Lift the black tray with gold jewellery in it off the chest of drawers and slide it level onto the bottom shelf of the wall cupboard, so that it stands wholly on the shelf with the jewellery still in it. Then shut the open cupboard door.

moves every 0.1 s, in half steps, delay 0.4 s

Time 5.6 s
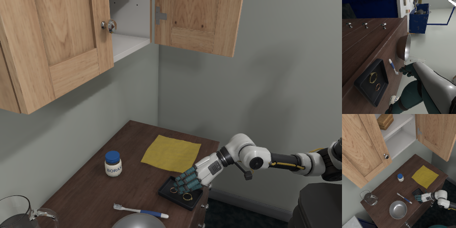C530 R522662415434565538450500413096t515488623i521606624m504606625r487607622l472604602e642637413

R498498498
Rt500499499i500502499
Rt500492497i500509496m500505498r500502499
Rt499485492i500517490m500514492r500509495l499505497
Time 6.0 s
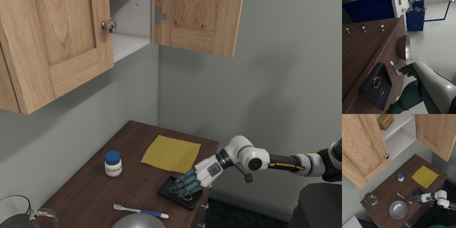C530 R522665414437568536448497415096t515488623i521606624m504606625r487607622l472604602e642637412

Rt500480487i500522484m500517488r500516490l499511492
Rt501483487i500518487m500515488r500518488l498518484
Rt499490491i500510490m500509492r500512491l499514487
Rt500495495i500505495m500508494r500507494
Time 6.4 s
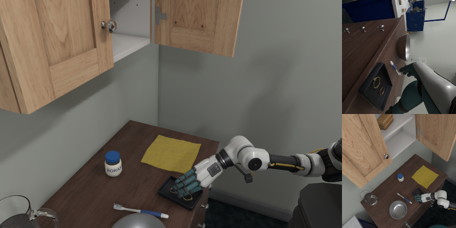C530 R522665414437568536448497415096t515484622i521608623m504609624r487608621l472604602e642637412

Rm500505496r500506495l499504495
Rt501501500i500498501m500501500r500502498l500501499
R498506498t500509508i500486511m500488510r500488509l502490510
R496520500t500512509r500487510
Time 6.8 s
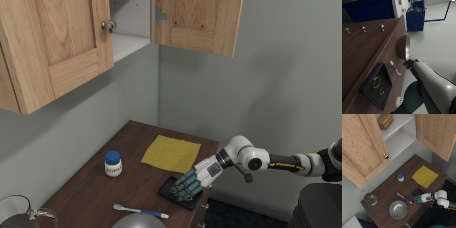C530 R522665414437568536448497415096t515465608i521629609m504626611r487626609l470621588e642637412

R494534499t500511508i500488508m500488508r500489508l501495505
R494544499t500508505i500495503l500497502
R496546498t500503502i500495502m500498500l500499501
R498542498t500495497i500500501m500499501
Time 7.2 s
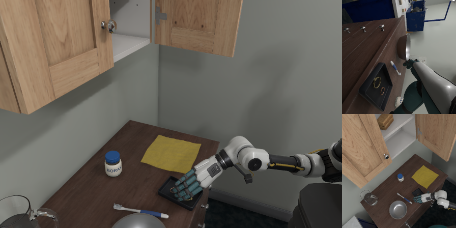C530 R522666414437568536448497415096t515468611i521623614m504624615r487623611l471618591e642638412

R500534498t500497498
R500528498t500499500i500501499m500500501
R500518498t500503502
Rt500507503i500497500m500499500
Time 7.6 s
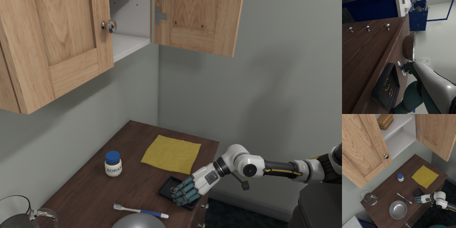C530 R521675415436568536448497415096t515478618i521614619m504616619r487616616l472612597e641640408

Rt500501500i500501500m501500500
Rt500501501m500499501r500499501l500499501
Rt500510505i500491505m500489505r500488506l500490507
Rt500511506i500488506m500488505
